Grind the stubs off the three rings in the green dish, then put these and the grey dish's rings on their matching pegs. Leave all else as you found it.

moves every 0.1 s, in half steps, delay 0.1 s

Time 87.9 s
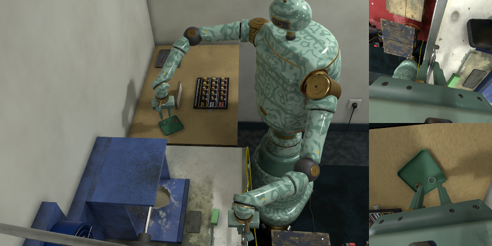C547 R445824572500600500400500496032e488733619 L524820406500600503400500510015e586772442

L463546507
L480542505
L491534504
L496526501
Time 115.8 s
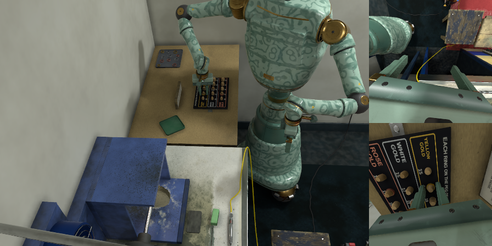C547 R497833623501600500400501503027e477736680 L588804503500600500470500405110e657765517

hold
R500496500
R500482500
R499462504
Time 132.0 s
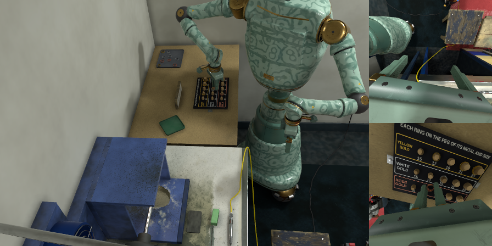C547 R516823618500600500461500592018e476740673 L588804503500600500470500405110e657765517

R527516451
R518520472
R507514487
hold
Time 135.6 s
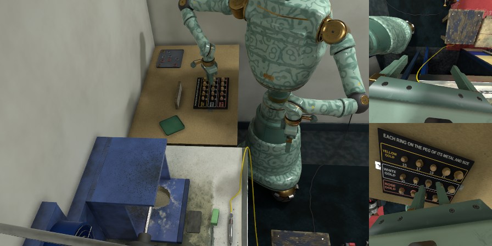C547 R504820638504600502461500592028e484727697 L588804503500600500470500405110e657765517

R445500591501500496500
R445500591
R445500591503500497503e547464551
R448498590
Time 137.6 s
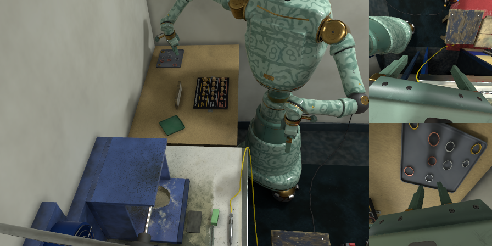C547 R455824715514599506461500592034e498716714 L588804503500600500470500405110e657765517

hold
hold
hold
R504514501
R504532499
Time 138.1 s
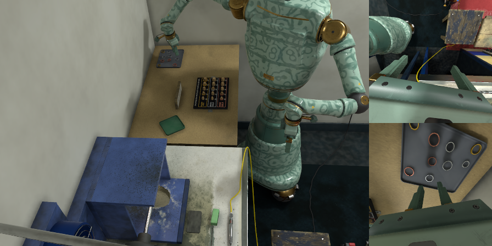C547 R455824715514599506461500592034e497717713 L588804503500600500470500405110e657765517

R503538497
R502536499
R502532499
R500526500
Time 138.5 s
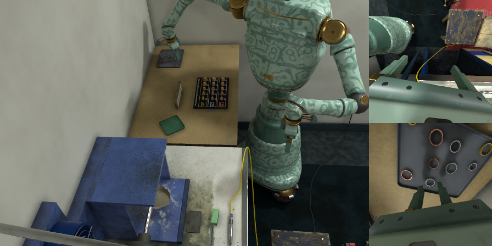C547 R456832714514599506461500592034e493721709 L588804503500600500470500405110e657765517

R500514500500500500500
hold
R502500501
R502500501500500500466
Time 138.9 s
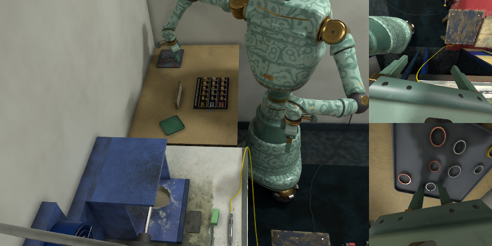C547 R456835714514599506461500592034e491722708 L588804503500600500470500405110e657765517

hold
hold
hold
R500496500
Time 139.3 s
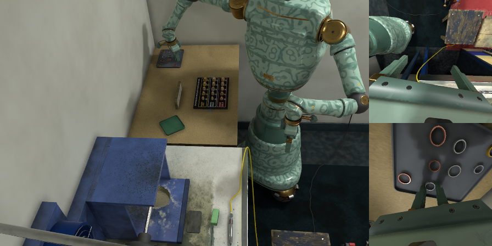C547 R456835714514599506461500592024e491722708 L588804503500600500470500405110e657765517

R501480498
R503462495
R517446482500496500500
R532438463500492500500
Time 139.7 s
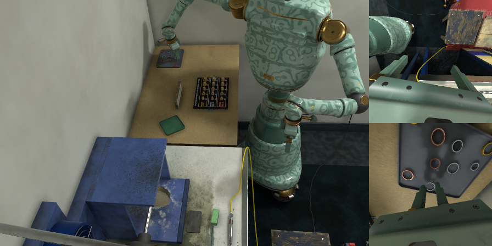C547 R457828712513599506460500591024e496717713 L588804503500600500470500405110e657765517

R547458440500492500500
R559484422500492500500
R563498415500490500500
R566500414499490498500
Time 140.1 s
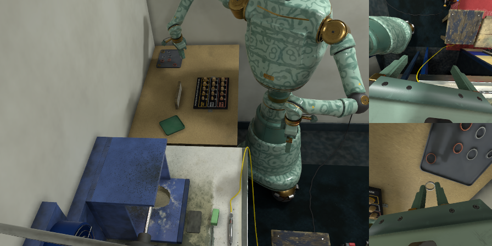C547 R470822697512599508453499588024e501710716 L588804503500600500470500405110e657765517

R565500416499490498500
R566500414498490499500
R566500414498492499500
R565500416500492500500e481522487
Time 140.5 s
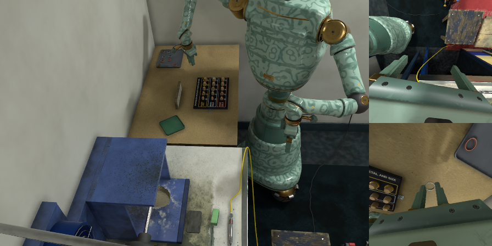C547 R483822680513599508448500585024e499710715 L588804503500600500470500405110e657765517

R565500418500490500500e476530481
R565500416500490500500
R565500416500492500500
R563500415498492499500
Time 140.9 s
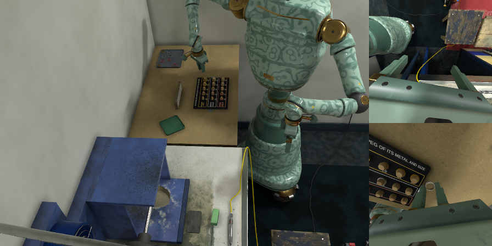C547 R500822660512599509441499581024e491718708 L588804503500600500470500405110e657765517

R560502420498492499500
R555506430500492500500
R540514450501494498500
R525520469499494498500
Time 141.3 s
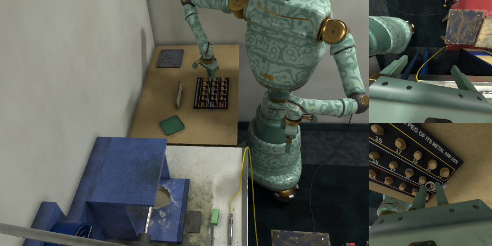C547 R511824645512599510436500577024e483729696 L588804503500600500470500405110e657765517

R512514487
hold
R499500502
hold
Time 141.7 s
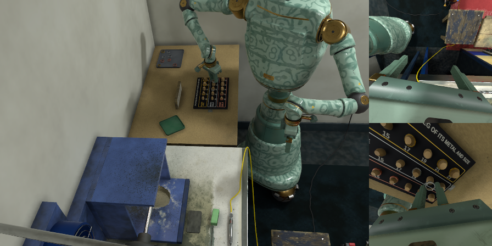C547 R513826643512599509435501576024e482731694 L588804503500600500470500405110e657765517

hold
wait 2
R500508500
R499516498
R498520499
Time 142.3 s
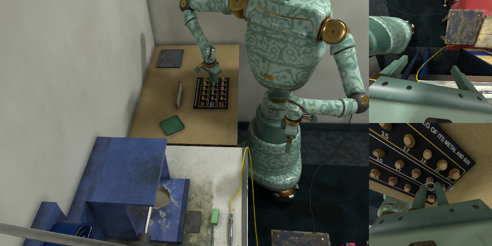C547 R512828643512599510435500576024e482732693 L588804503500600500470500405110e657765517

R500520500
R502518501
R500516500499500502510
R500510500499500502507
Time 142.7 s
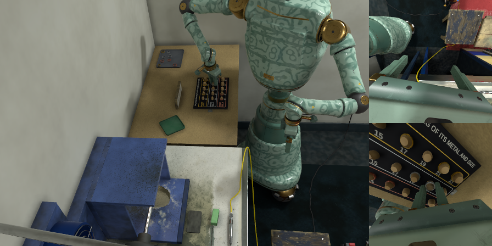C547 R512832643512599510435500576031e482734691 L588804503500600500470500405110e657765517

R500502500500500500500
hold
hold
hold
R500496500
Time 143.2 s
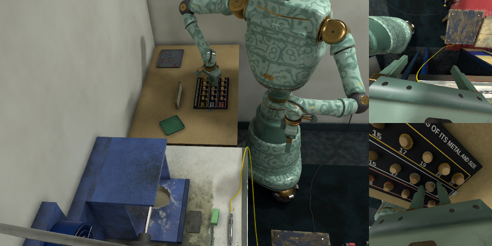C547 R512832643512599510435500576031e482734691 L588804503500600500470500405110e657765517

R500482500
R499464504
R490448516500498500500
R475442533500494500500
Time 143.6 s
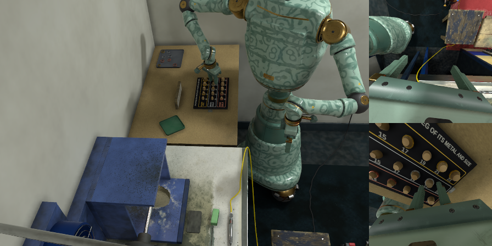C547 R511825644511599509435500576031e483729695 L588804503500600500470500405110e657765517

R459460555500492500500
R444486572502492501500
R438498579502492501500
R436500579501492498503e542462546
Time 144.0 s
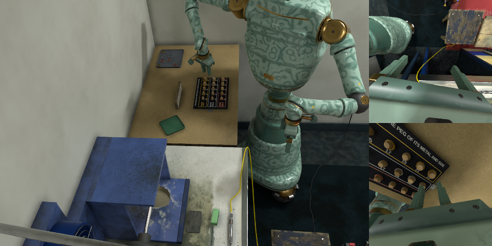C547 R499820658511599510430500572031e491717708 L588804503500600500470500405110e657765517

R438498579500492500500
R438498579500492500500
R438500579502492501500
R436500579502492501500
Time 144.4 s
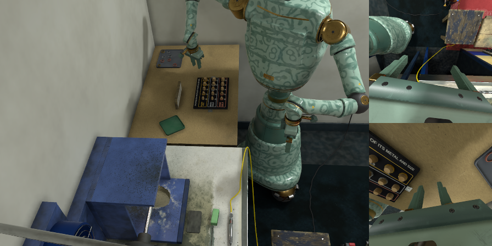C547 R485820676510599511426500567034e498711714 L588804503500600500470500405110e657765517

R436498579500492500500
R438498579500492500503e514494510
R438500579500492500500e507504506
R438500579500492500500e501504502
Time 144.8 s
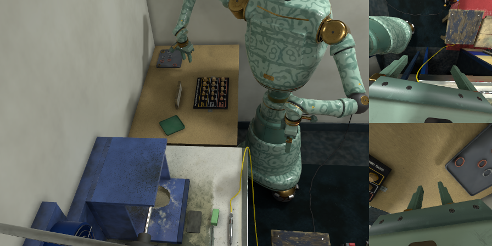C547 R471820693510599511422501563037e501709716 L588804503500600500470500405110e657765517

R438500579502492501500e498506499
R438500579502492501500
R436498579500492500500
R439500577500492500500
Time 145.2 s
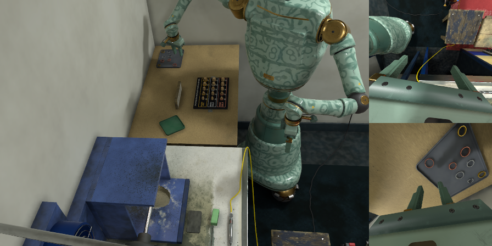C547 R456820710510599512419501559037e499712715 L588804503500600500470500405110e657765517

R444504572502492501500
R450508566502492501500
R464514544499494502500
R479520526499496502500
